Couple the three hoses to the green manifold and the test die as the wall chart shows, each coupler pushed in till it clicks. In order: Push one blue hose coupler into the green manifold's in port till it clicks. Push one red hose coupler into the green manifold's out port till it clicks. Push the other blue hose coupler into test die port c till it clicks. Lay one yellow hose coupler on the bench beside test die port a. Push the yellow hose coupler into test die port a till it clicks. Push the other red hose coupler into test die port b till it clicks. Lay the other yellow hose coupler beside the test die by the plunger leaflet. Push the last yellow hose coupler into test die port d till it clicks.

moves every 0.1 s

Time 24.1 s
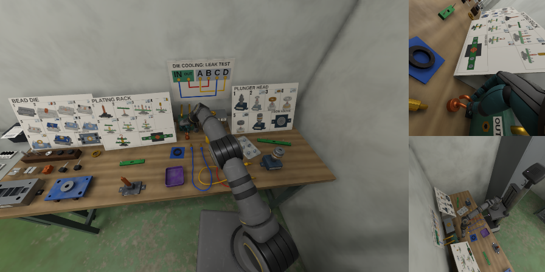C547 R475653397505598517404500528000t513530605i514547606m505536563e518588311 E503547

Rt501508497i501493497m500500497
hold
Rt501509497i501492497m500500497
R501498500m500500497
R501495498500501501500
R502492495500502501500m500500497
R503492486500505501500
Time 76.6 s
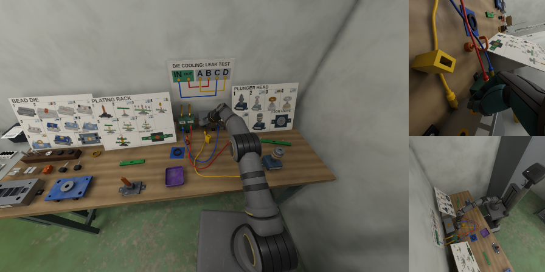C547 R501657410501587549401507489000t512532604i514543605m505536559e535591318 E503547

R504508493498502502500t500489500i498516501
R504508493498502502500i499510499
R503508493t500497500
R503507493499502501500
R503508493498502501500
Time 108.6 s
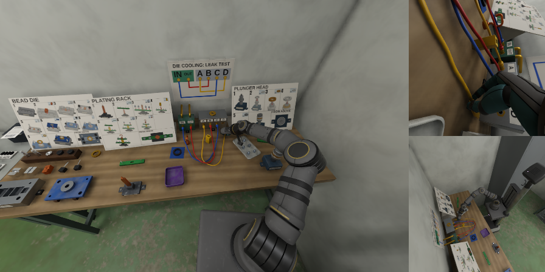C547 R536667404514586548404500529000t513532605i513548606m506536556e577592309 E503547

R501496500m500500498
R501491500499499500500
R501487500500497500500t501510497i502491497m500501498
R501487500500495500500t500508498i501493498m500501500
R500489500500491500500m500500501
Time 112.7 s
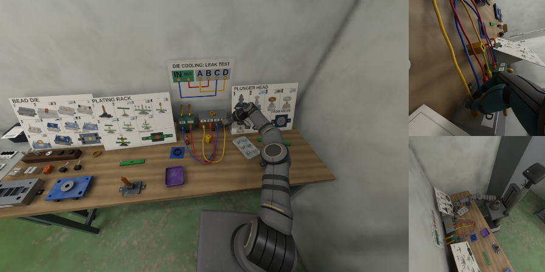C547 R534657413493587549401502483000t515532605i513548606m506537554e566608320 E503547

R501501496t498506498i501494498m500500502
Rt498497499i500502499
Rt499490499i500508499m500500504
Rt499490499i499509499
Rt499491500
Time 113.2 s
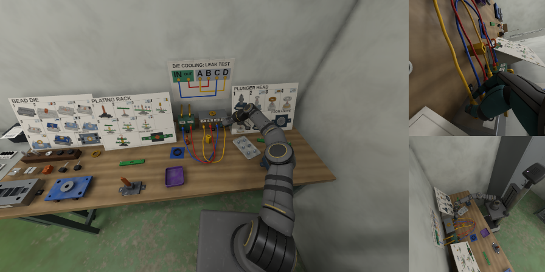C547 R534657412494587549401502484010t513524604i513556605m506537558e569606318 E503547

Rt500496500m500500502
Ri500501500
Rm499500502
hold
R501498499m500500502
R501495497i500499500m500500502
R501490494t500496500i500503500
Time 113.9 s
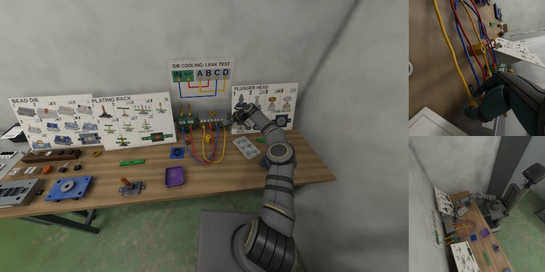C548 R534656411494587549401502484014t513521604i513558605m505537561e569605318 E503547

R502483490t500491500i500509500
R503478485t500490500i500510500m500500501
R509474479
R513473473
R517472468
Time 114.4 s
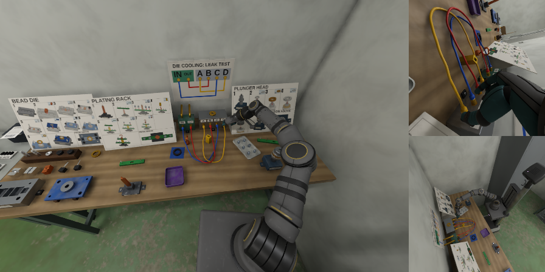C547 R538646403494587550401502484029t513511604i513568605m505537562e576596311 E503547

R518471466
R517474468
R514477472
R511483480
R508488486
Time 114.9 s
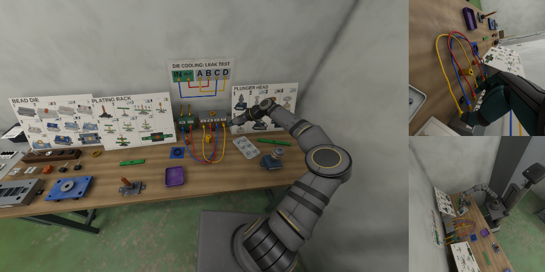C547 R544636391494587550401502484029t513511604i513568605m505537562e584585299 E503547

hold
R502497497
hold
hold
R500500500
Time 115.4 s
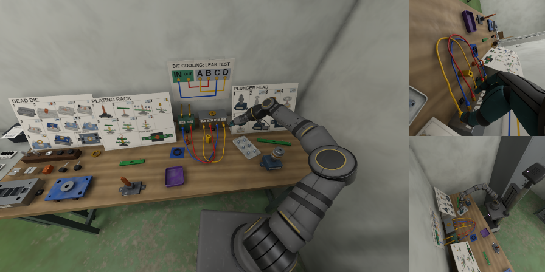C547 R545635390494587549401502484029t513511604i513568605m505537562e585584297 E503547

hold
hold
hold
hold
hold
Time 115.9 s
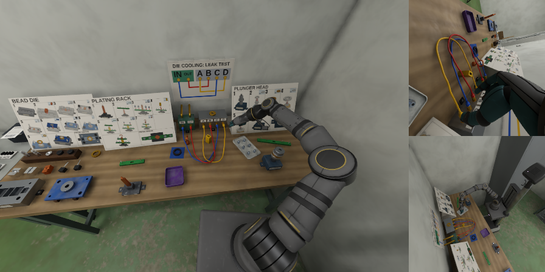C547 R545635390494587549401502484029t513511604i513568605m505537562e585584297 E503547

done
